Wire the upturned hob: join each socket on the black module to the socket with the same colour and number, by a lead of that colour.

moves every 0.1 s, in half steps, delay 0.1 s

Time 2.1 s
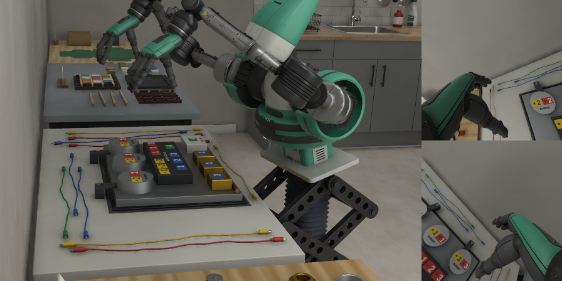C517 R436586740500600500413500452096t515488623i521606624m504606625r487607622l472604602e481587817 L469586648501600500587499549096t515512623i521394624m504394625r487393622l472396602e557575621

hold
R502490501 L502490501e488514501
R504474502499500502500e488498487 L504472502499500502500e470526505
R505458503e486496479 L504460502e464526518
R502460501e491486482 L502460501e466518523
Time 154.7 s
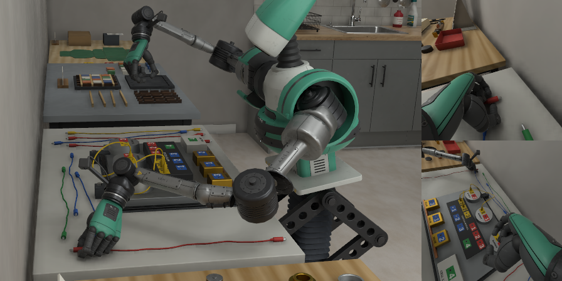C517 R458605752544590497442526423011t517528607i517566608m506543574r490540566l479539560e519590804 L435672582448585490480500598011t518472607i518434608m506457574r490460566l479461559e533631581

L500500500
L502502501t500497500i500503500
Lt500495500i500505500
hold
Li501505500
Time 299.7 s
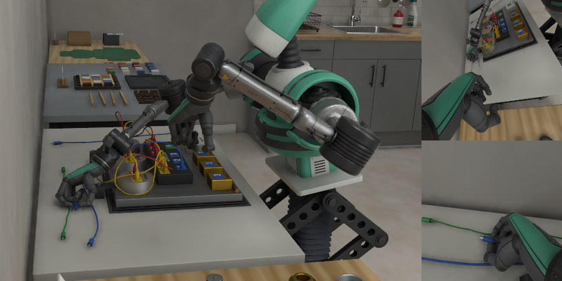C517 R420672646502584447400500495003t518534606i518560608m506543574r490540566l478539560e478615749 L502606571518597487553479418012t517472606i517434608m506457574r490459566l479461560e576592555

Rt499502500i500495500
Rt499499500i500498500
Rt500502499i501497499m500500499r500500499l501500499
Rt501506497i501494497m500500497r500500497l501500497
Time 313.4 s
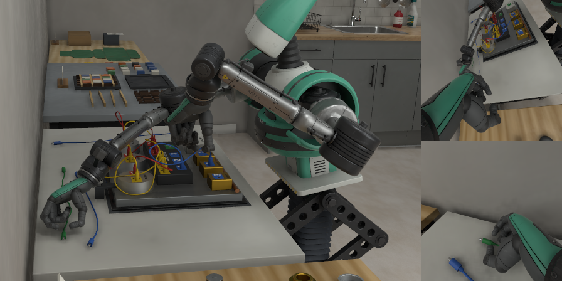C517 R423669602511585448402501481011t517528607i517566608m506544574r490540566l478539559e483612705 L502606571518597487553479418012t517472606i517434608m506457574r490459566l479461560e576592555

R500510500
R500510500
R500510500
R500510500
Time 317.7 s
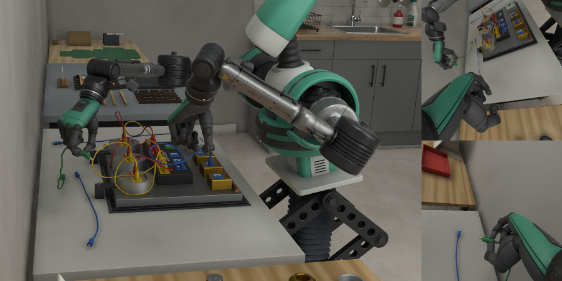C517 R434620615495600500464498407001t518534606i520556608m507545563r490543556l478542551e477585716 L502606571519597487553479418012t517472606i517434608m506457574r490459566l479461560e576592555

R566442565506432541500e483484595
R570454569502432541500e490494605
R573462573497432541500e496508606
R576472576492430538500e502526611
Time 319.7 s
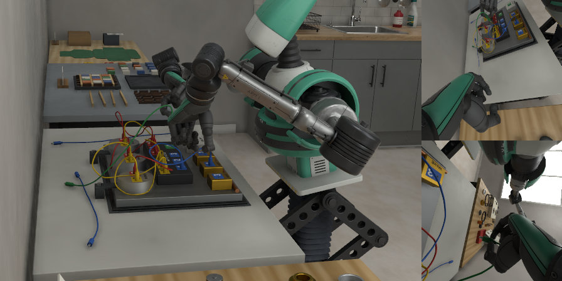C517 R482611662466561429589497455001t518534606i519556608m507545564r490543557l478542552e492606782 L502606571518597487553479418012t517472606i517434608m506457574r490459566l479461560e576592555

B499495500
B498487500
B496478500
B494470500
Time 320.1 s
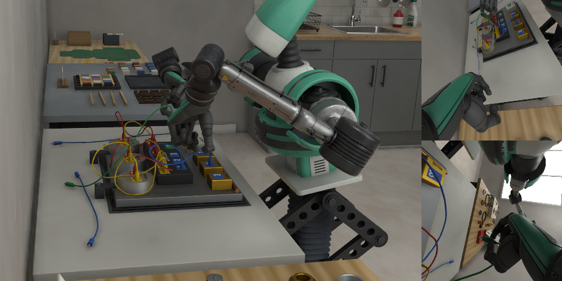C517 R481611664466562429589497455001t518534606i519556608m507545564r490542557l479542552e491606787 L502606574518598488553480418012t517472606i517434608m506457574r490459566l479461560e576592560

B493462500
B492455500
B491450500
B490446500
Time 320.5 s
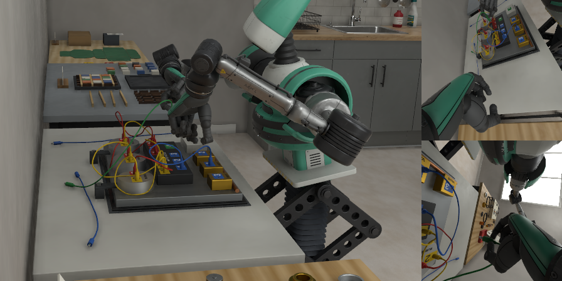C517 R480611682466562429589497455001t518534606i519556608m507545564r490542557l479542552e490606806 L501606592518597487553479418012t517472606i517434608m506457574r490459566l479461560e575592579

B489444500
B489443500
B490444500
B490446500
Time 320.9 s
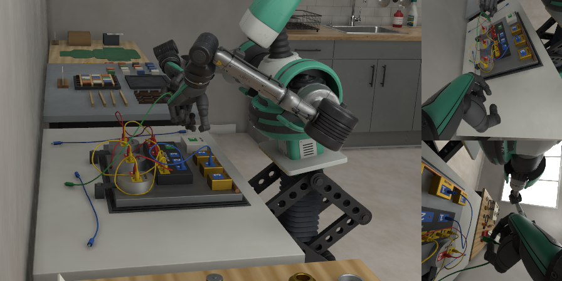C517 R479611707466561429589497455001t518534606i519556608m507545564r490542557l479542552e489606830 L499606617518597487553479418012t517472606i517434608m506457574r490459566l479461560e573592603

B490450500
B491455500
B493461500
B495468500
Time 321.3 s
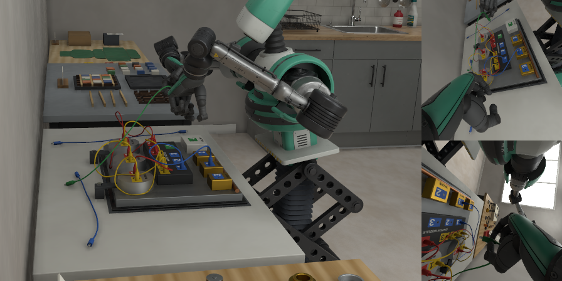C517 R477611729466561428589497455001t518534606i519556608m507545564r490542557l479542552e487606850 L498605638518597487553479418012t517472606i517434608m506457574r490459566l479461560e572592623

B496477500
B497486500
hold
hold
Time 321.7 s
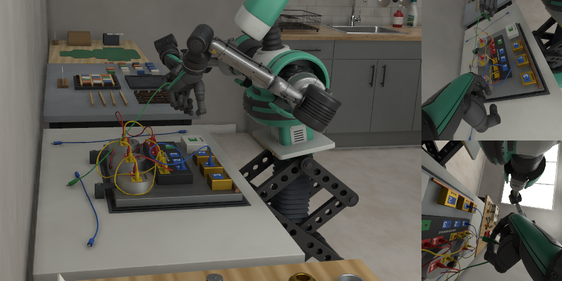C517 R477611738466561428589496455001t518534606i519556608m507545564r490542557l479542552e487606857 L497606647519597487553479418012t517472606i517434608m506457574r490459566l479461560e571592630

hold
hold
hold
hold
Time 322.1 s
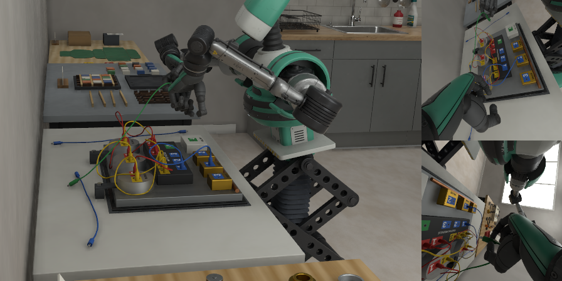C517 R477611736466562429589497455001t518534606i519556608m507545564r490542557l479542552e487606857 L497606646519597487553479418012t517472606i517434608m506457574r490459566l479461560e571592630

hold
hold
R499490511
R497490523t499504498i501495497m500500501
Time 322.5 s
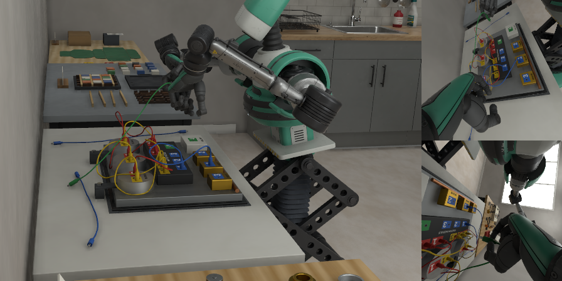C517 R477611737466561429589497455001t518534606i519556608m507545564r490542557l479542552e487605857 L497606646519597487553479418012t517472606i517434608m506457574r490459566l479461560e571592630

R503522526
R505564521
R500594504
R494606490e513530502
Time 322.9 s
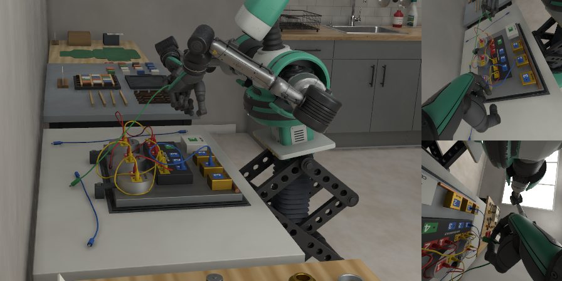C517 R477618742466561429589497455001t517534606i519556608m507545564r490542557l479542552e493609862 L497606646518597487553479418012t517472606i517434608m506457574r490459566l479461560e571592630

R491598482e502528492
R490578484t500505498i501494497
R493554487502500501500i501493496m500500499
R496534491t501506497r499501499l500500499
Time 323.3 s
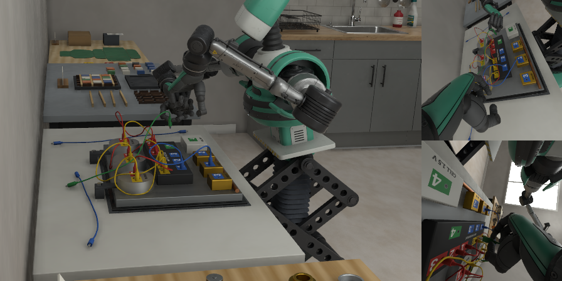C517 R475637738467561428589496455001t517534606i519556608m507545564r490542557l479542552e493614860 L497606646519597487553479418012t517472606i517434608m506457574r490459566l479461560e571592630

R500516496t501504498i501495497
hold
Rl500500501
Rm500500501r500499501
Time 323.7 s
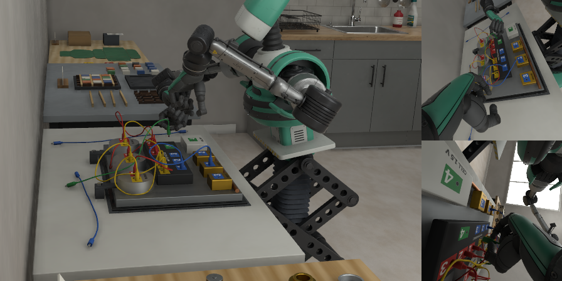C517 R475641737467562429589497455001t518534606i519556608m507545564r489543556l478542551e492615860 L497606646518597487553479418012t517472606i517434608m506457574r490459566l479461560e571592630

hold
hold
hold
R499498502
hold
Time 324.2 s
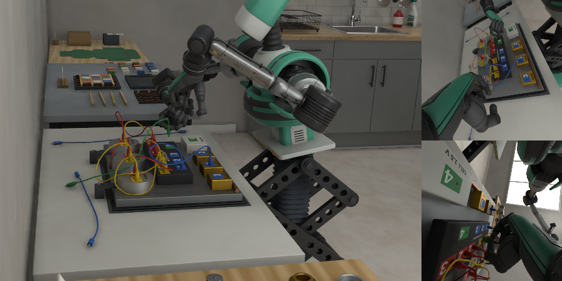C517 R475640737467562429589497455001t518534606i519556608m507545564r490542557l478542552e492615860 L497606646519597487553479418012t517472606i517434608m506457574r490459566l479461560e571592630

hold
hold
R503520499492500498500
R506540501485502499500
R505540503485502499500
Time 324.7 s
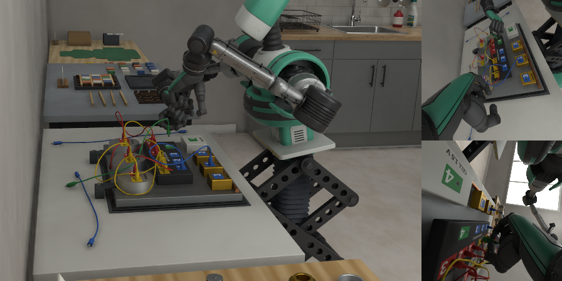C517 R476643737467559426589494455001t518534606i519556608m507545564r490542557l478542552e495618861 L497606646518597487553479418012t517472606i517434608m506457574r490459566l479461560e571592630

R504528502489500499500
R503520499
R503514499
R500510500
